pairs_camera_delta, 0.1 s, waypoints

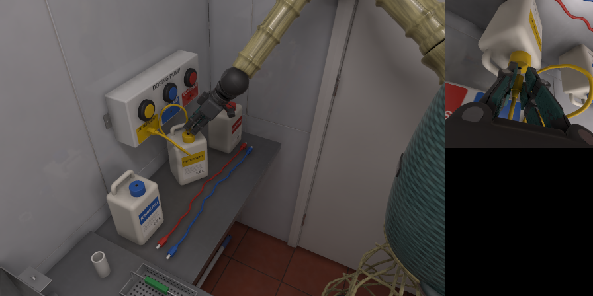R -102 -77 1125, -61 55 58, -21 59 -78, 17. Camera 898, 0 -78 -63

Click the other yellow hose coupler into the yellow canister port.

position x=+0 y=+1 z=+2 rotation rx=-0.1 ry=+0.1 rz=-0.3 grip=-17
